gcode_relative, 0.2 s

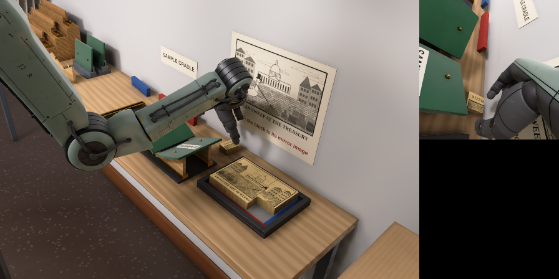R 538 -333 80, 15 -28 -95, 83 56 -3, 28, tips 20 24 148, 20 89 150, 8 53 89, -14 48 79. Base. Camera -346 -540 646, 80 25 -55, 32 -95 5

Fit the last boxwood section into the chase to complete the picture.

G91 G1 X13.9 Y6.8 Z-4.5 A-0.7 B-1.3 C12.1 S31.1
